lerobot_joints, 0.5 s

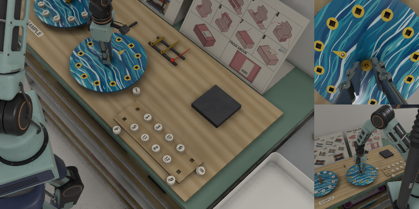R joints -60 37 -20 109 20 37 59, 360 326 68, -1 0 -100, -52 -85 0, 23. Torso joints 427. Base. Camera 187 -651 1192, 20 53 -83, 94 -35 0
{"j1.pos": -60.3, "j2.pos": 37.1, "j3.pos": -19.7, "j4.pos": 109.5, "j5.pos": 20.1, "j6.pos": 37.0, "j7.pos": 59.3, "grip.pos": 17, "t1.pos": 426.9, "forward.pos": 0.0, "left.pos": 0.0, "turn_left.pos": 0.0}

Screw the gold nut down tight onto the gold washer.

{"j1.pos": -72.7, "j2.pos": 41.4, "j3.pos": -35.7, "j4.pos": 109.5, "j5.pos": 35.4, "j6.pos": 41.0, "j7.pos": 109.9, "grip.pos": 13, "t1.pos": 426.3, "forward.pos": 0.1, "left.pos": 0.1, "turn_left.pos": 0.0}
